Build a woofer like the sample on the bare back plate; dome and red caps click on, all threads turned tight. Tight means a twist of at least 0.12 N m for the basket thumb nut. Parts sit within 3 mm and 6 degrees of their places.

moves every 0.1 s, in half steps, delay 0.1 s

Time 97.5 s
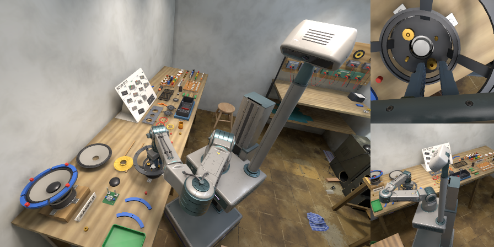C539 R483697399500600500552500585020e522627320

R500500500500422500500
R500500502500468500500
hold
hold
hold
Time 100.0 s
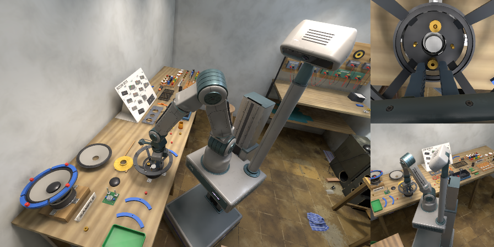C539 R483697399501600501509499600020e528565381

R498500500e498490544
Re499492542
R500500500498498500500
Re500496520
R500500498
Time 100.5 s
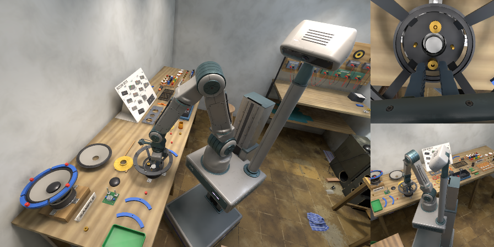C539 R483697399501600500509500600020e528563390

hold
hold
hold
R502502502500458502500
R502504502500416502500
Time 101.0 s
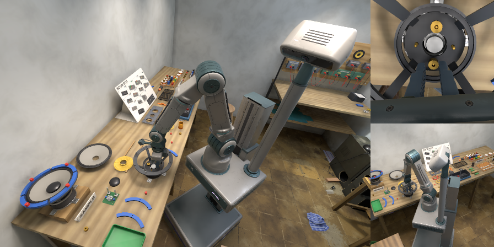C539 R483697398501600500507500600020e528563391

R504502504500392500500
R502500502500390500500
R500500500500388500500
R500500500500388500500
R500500500500388500500
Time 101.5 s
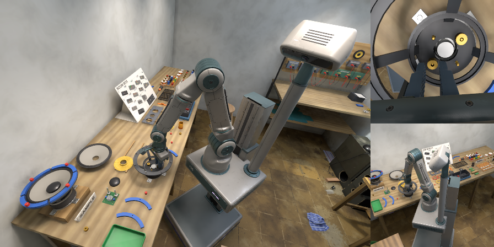C539 R483697399500600500424500565020e527562397

R500500500500390500500
R502500500500390500500
R500500500500390500500
R500500500500390500500
R500500500500390500500
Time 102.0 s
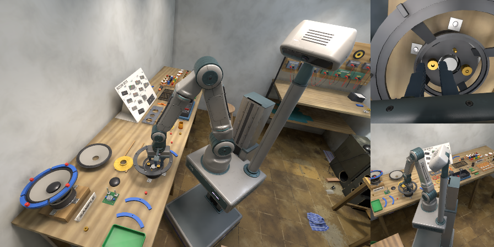C539 R483697399500600500403500475020e527562403

R500500500500388500500
R500502500500396500500
R500516500500432500500
R500528500
R502524500500496500500
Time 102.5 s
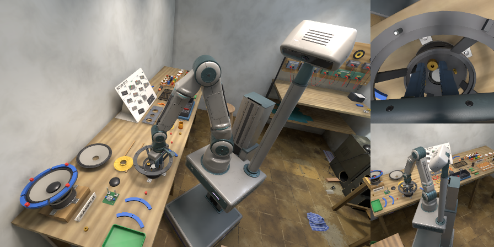C539 R483699399500600500449500414020e524564407

R500510500
hold
hold
R500500500500500500480
hold
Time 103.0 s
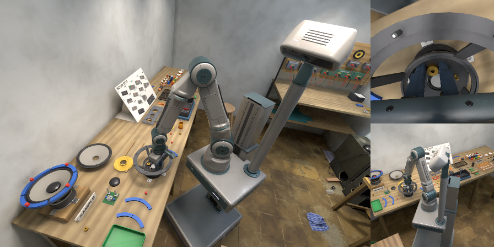C539 R483701399500600500449500414020e522564406

hold
hold
R500500500500508500500
R500500500500548500500
R500500500500592500500
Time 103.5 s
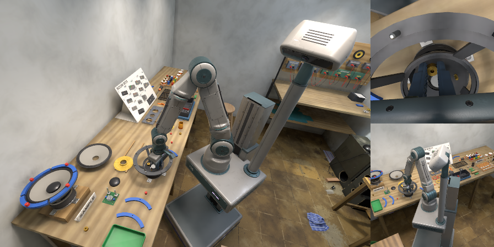C539 R483701399500600500440500420014e522564406

R500500500500618500500
R500500502500622500500
R502500502500622500500
R502500502500622500500e499500464
R502500502500624500500
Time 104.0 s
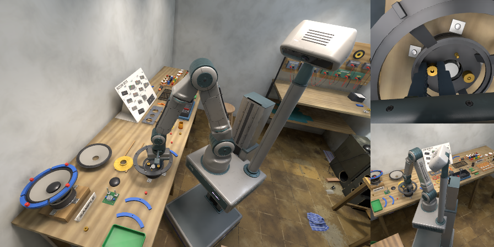C539 R483701399500600500401500512014e523564398

R502500502500624500500
R502500502500622500500
R502500502500622500500
R502500502500624500500
R502500502500624500500
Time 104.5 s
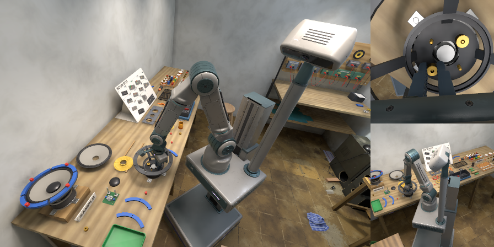C539 R483701399499600500463500593014e523565390

R502500502500622500500
R502500502500622500500
R502500502500622500500
R502500502500624500500
R502502502500624500500
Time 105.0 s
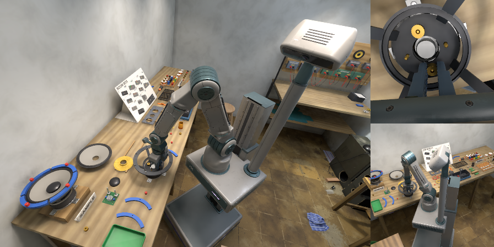C539 R483701399500600500563500577014e523566381

R502502502500624500500e502514454
R502502502500622500500
R502502502500622502500
R502502502500622502500
R502502502500624500500e499524442
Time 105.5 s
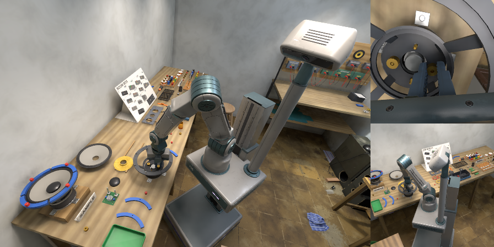C539 R483701399500600500598500482014e524570370

R502502502500624500500
R502502502500622500500
R502502502500622500500
R502502502502622500500
R502502502502624500500
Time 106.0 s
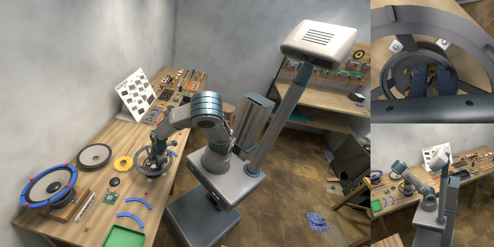C539 R483701399500600499531500405014e524577356

R502502504502616500510
R502502504502576500506
hold
hold
R500498500500492498500e500502496
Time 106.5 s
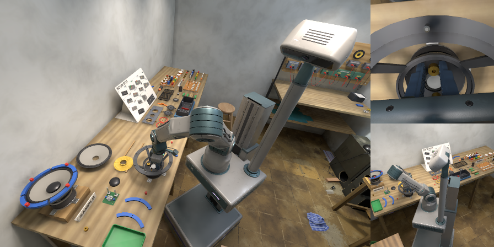C539 R483702399499600500477500403020e524582349

R500482500500452498500e513482515
R500470500500406500500e527458540
R500474502500380500500e523448558
R500490502500376500500
R498498500500376500500
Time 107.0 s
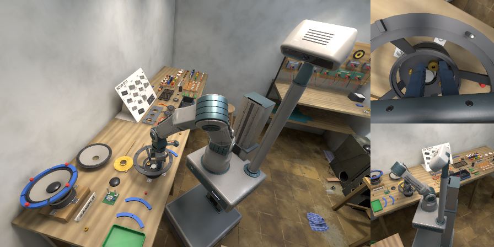C539 R483697399500600500549500413020e527574359

R500500500500376500500
R500498500500376500500
R498500498500376498500
R498500500500374498500
R500500500500374500500
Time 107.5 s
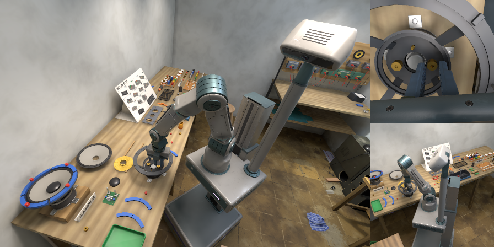C539 R483697399500600500600500503020e527567374

R500500500500376500500
R500500498500376500500
R500500498500376500500
R500498500500376500500
R500498500500376500500
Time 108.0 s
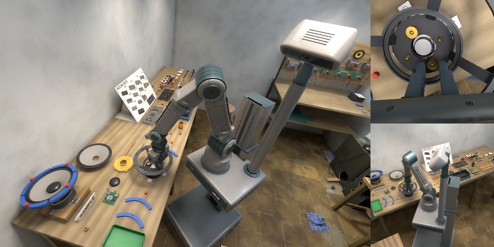C539 R483697399500600500544500590020e527564385

R500500498500376500500
R500500498500376498500e498498522
R502500500500376498500
R500500500500376500500
R502500500500376500500
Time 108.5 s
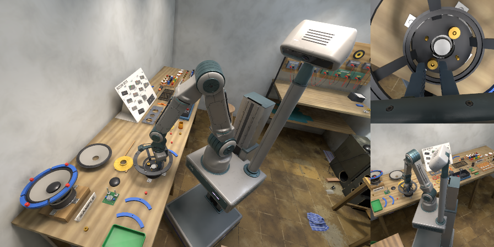C539 R483697399500600500442500581020e527563392

R500500500500376500500
R500500500500374500500
R500500500500374502500
R502500500500376502500
R502500500500376500500
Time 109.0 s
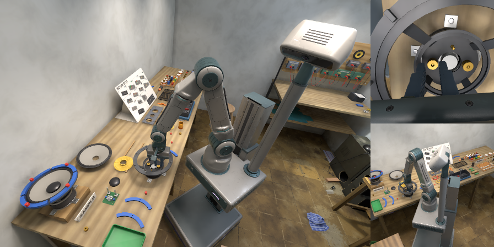C539 R484697399499600500401499486020e527562399

R500500500500376500500
R498500502500376500500
R500500500500376500500
R500500500500376500500
R500502500500382500500
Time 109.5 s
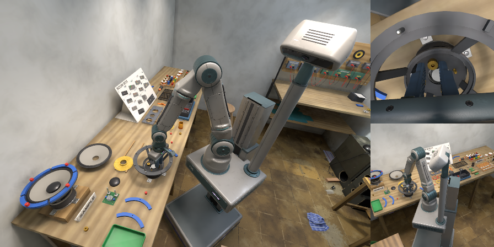C539 R484697399500600500466500406020e527562405

R500516502500422500500
R500530500
R500526498500496500500
hold
hold
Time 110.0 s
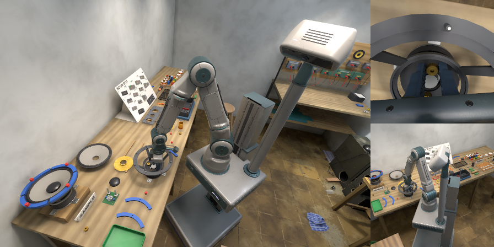C539 R483702399500600500500500400020e522564407

hold
hold
R500500500500500500480
hold
hold
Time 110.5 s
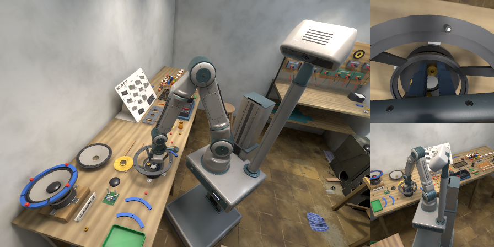C539 R483702399500600500499500400014e522564407

hold
R500500500500526500500e500500506
R500500500500572500500
R500500500500608500500
R500500500500624500500
R500500500500626500500
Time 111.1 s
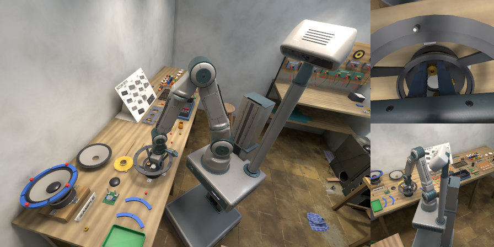C539 R483702399500600500450500414014e522564405

R500500500500626500500
R502500502500624500500
R502500502500624500500
R502500502500624500500
R502500502500624500500
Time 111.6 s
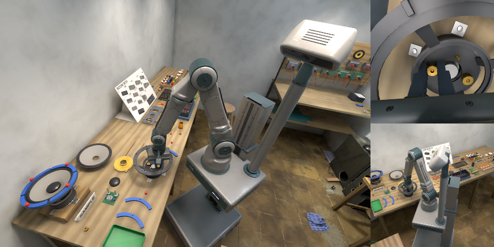C539 R483702399500600500400500505014e523564398

R502500502500624500500
R502500502500626500500
R502502502500626498500
R502502502500624498500
R502502502500624500500e499506460
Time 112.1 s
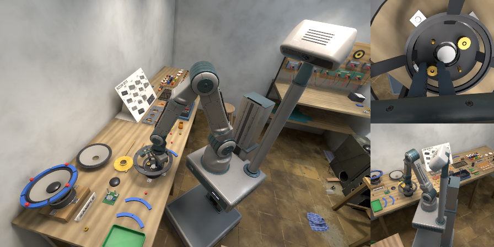C539 R483702399500600500458500591014e523565390

R502502502500624500500
R502502502500626500500
R502502502500626500500
R502502502500624500500
R502502502500624500500
